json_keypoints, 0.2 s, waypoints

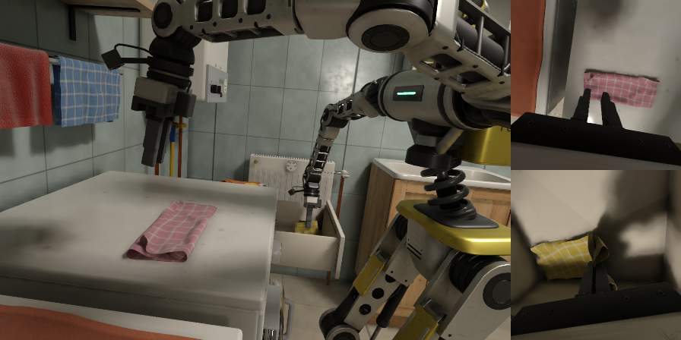R 137 -556 619, 5 29 -96, -16 -94 -29, 3. L 611 169 1017, 18 -4 -98, -19 -98 0, 20. Base. Camera 488 687 1120, -8 -97 -22, -99 7 8
{"right": {"points": [130.9, -590.8, 734.1, 138.9, -545.3, 622.7, 135.3, -566.6, 616.1]}, "left": {"points": [589.8, 172.9, 1135.2, 606.9, 149.0, 1017.1, 614.7, 188.3, 1017.1]}, "base": [0.0, 0.0, 0.000]}

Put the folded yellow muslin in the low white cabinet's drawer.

{"right": {"points": [129.6, -598.0, 711.5, 134.4, -569.6, 594.6, 131.1, -589.0, 591.4]}, "left": {"points": [590.9, 172.8, 1135.4, 606.9, 148.9, 1017.2, 614.7, 188.3, 1017.1]}, "base": [0.0, 0.1, 0.001]}
